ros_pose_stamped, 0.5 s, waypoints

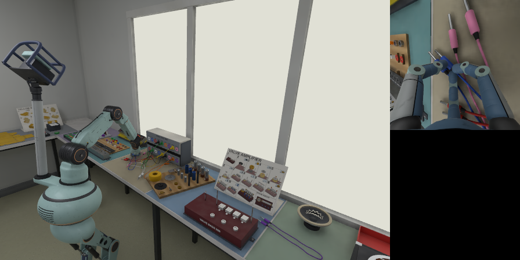R 631 52 11, 47 39 -79, -61 -50 -61, 11, tips 0 -25 146, 7 -1 140, -9 1 143. Base. Camera -872 -1080 857, 89 33 -31, 35 -94 2
pose: {position: {x: 0.6311, y: 0.0515, z: 0.0111}, orientation: {x: -0.857, y: 0.403, z: -0.134, w: 0.293}}
gripper: {position: 0.0113}
thumb: {thumb_x: 0.0000, thumb_y: -0.0249, thumb_z: 0.1465}
index: {index_x: 0.0066, index_y: -0.0013, index_z: 0.1398}
middle: {middle_x: -0.0094, middle_y: 0.0006, middle_z: 0.1428}
base: {forward: 0.0000, left: 0.0000, turn_left: 0.000}

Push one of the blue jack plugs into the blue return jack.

pose: {position: {x: 0.6313, y: 0.0512, z: 0.0113}, orientation: {x: -0.857, y: 0.403, z: -0.134, w: 0.293}}
gripper: {position: 0.0000}
thumb: {thumb_x: 0.0000, thumb_y: -0.0216, thumb_z: 0.1465}
index: {index_x: -0.0059, index_y: -0.0013, index_z: 0.1338}
middle: {middle_x: 0.0055, middle_y: -0.0008, middle_z: 0.1356}
base: {forward: 0.0000, left: -0.0002, turn_left: 0.000}
